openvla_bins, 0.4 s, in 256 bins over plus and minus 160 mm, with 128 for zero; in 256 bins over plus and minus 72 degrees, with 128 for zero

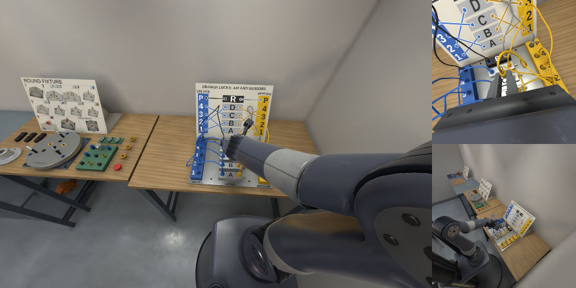R 91 1 634, 11 -5 99, 99 11 -10, 13. Base. Camera 662, 0 -63 -78

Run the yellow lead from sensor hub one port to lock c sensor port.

125 146 154 132 128 128 0 128 128 128
